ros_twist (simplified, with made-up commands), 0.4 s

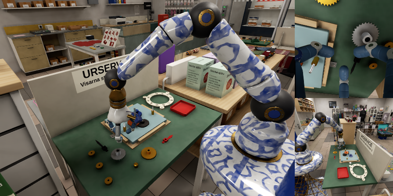R 465 303 79, 1 1 -100, 28 96 1, 38, tips 0 -27 133, 23 13 132, -23 14 133. Base. Camera 11 580 549, 63 -60 -49, -70 -72 -2

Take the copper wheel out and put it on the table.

twist: {linear: {x: 0.113, y: -0.187, z: 0.053}, angular: {x: 0.00, y: 0.02, z: -0.08}}
gripper: {position: 0.038}
thumb: {thumb_x: 0.000, thumb_y: 0.000, thumb_z: 0.000}
index: {index_x: 0.000, index_y: 0.000, index_z: 0.000}
middle: {middle_x: 0.000, middle_y: 0.000, middle_z: 0.000}
cmd_vel: {linear: {x: 0.000, y: 0.000}, angular: {z: 0.000}}
